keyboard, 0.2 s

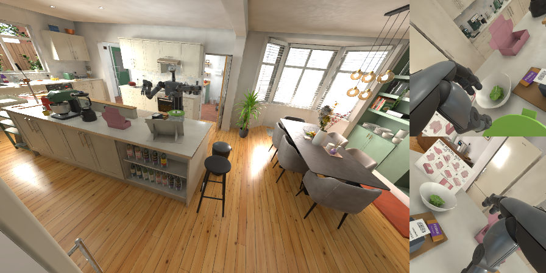R -842 527 2092, 4 98 -21, 17 -22 -96, 96, tips 17 -36 107, 32 128 108, 6 127 111, -20 127 108. L -438 528 1988, -14 98 -17, 62 22 75, 50, tips 17 -14 124, 27 -80 124, 6 -80 124, -16 -80 121. Base. Camera 1790, 4 48 88, 100 -9 0

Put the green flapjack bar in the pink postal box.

R> middle 0 1 -1
